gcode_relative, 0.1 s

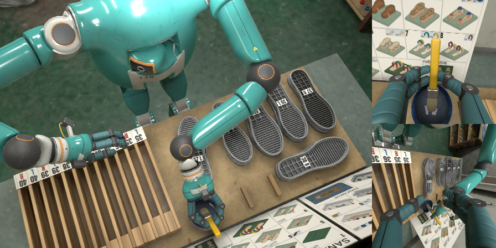R 397 -204 307, 1 71 -70, -1 70 71, 36, tips 0 -27 146, 12 26 147, -12 26 147. L 651 -41 139, 83 0 -56, 0 -100 0, 10, tips 0 13 145, 12 -13 146, -12 -14 146. Base. Camera 719 -125 1118, -35 13 -93, 39 92 -2

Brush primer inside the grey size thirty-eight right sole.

T1 G91 G1 X0.0 Y0.0 Z0.0 A0.0 B0.0 C0.0 S35.8
T2 G91 G1 X-0.3 Y0.1 Z-8.0 A0.0 B0.0 C0.0 S0.0
